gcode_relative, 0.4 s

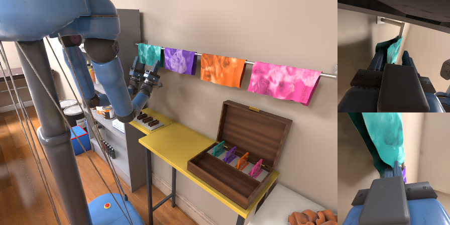R 543 102 435, 52 4 85, -85 -8 52, 6. L 526 285 427, 38 4 93, -92 -8 38, 52. Base. Camera -179 -928 693, 56 70 -44, 79 -62 1

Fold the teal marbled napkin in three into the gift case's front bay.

T1 G91 G1 X0.0 Y0.0 Z0.0 A0.0 B0.0 C0.0 S0.0
T2 G91 G1 X0.2 Y0.1 Z-0.3 A0.0 B0.0 C0.0 S12.2
